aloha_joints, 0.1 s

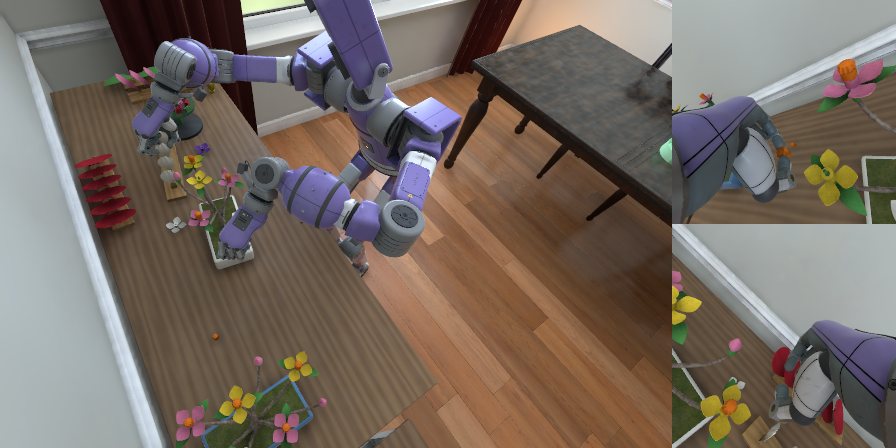R joints 112 51 -49 101 64 -94 36, 587 -243 257, 1 0 -100, 100 6 1, 12, tips 17 28 107, 18 66 108, 6 44 74, -10 40 66. L joints 129 32 -87 103 54 -89 83, 603 81 186, 9 2 -100, -97 -21 -9, 3, tips 18 -34 106, 18 -60 108, 6 -44 67, -10 -42 60. Torso joints 314. Base. Camera 769 477 923, -45 -34 -83, -71 69 11
[2.249, 0.558, -1.520, 1.806, 0.935, -1.558, 1.445, 0.03, 0.018, -0.034, 0.106, 0.018, -0.060, 0.108, 0.006, -0.044, 0.067, -0.010, -0.042, 0.060, 1.961, 0.895, -0.855, 1.771, 1.115, -1.635, 0.623, 0.12, 0.017, 0.028, 0.107, 0.018, 0.066, 0.108, 0.006, 0.044, 0.074, -0.010, 0.040, 0.066, 0.314, 0.000, 0.000, 0.000]

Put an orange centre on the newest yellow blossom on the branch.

[2.257, 0.453, -1.508, 1.821, 0.948, -1.704, 1.595, 0.00, 0.018, -0.036, 0.105, 0.018, -0.057, 0.107, 0.006, -0.044, 0.067, -0.010, -0.041, 0.060, 1.961, 0.894, -0.856, 1.772, 1.114, -1.635, 0.624, 0.12, 0.017, 0.028, 0.107, 0.018, 0.066, 0.108, 0.006, 0.044, 0.074, -0.010, 0.041, 0.066, 0.314, 0.000, 0.000, 0.000]
